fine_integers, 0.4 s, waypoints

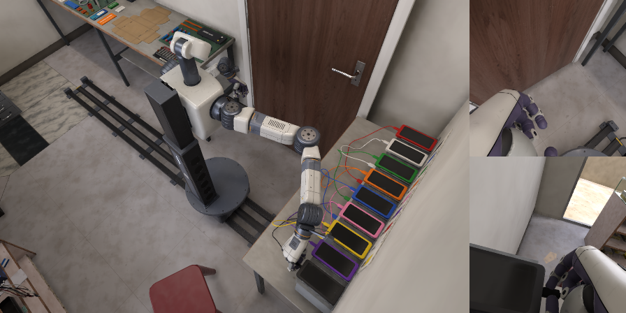R -174 -821 919, -8 -34 -94, -99 10 6, 0, tips 12 39 104, 18 59 109, 7 45 62, -10 43 56, -22 41 51. L 365 65 782, -51 -44 -74, -86 21 46, 14, tips 17 -26 106, 17 -67 108, 7 -43 74, -10 -40 66, -21 -39 60. Base. Camera -443 -924 2104, 31 45 -84, 72 -69 -10
-17445,-82071,91851,19113,-20850,2834,0,1167,3875,10398,1805,5897,10888,678,4474,6236,-981,4291,5580,-2194,4139,5083,36514,6493,78225,16215,-17755,-212,1408,1710,-2620,10623,1717,-6734,10784,655,-4323,7443,-968,-3987,6588,-2135,-3885,5973,0,0,0

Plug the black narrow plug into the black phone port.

-17361,-83023,91760,19863,-20133,2981,0,2206,6403,8467,2638,2845,8264,675,4477,6273,-988,4304,5546,-2129,4159,5173,36480,6318,78249,16233,-17763,-233,1451,1711,-2555,10678,1706,-6721,10785,655,-4327,7456,-974,-3987,6594,-2080,-3882,5905,-1,2,3
